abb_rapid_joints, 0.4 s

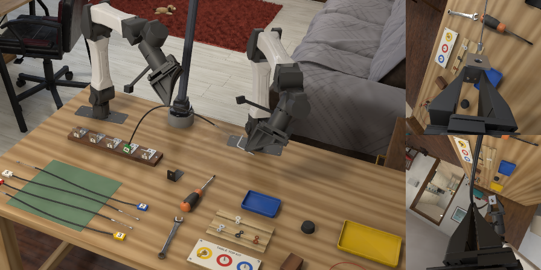R joints 57 -2 87 37 92 -42, 332 50 295, 50 69 -52, -80 13 -59, 3. L joints -27 -16 111 61 59 71, 351 312 206, 54 -30 -79, -84 -12 -53, 29. Camera 1600 467 1153, -79 -19 -59, -26 96 5
T_ROB_R: MoveAbsJ [56.8,-1.6,86.6,36.5,92.0,-42.2], vmax, fine, tool0;
T_ROB_R: g_MoveTo 2.9;
T_ROB_L: MoveAbsJ [-27.3,-15.6,111.4,61.1,59.2,71.0], vmax, fine, tool0;
T_ROB_L: g_MoveTo 29.0;

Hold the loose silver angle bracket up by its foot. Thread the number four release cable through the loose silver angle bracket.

T_ROB_R: g_MoveTo 0.0;
T_ROB_L: MoveAbsJ [-25.4,-15.6,111.4,60.0,61.1,72.9], vmax, fine, tool0;
T_ROB_L: g_MoveTo 19.0;
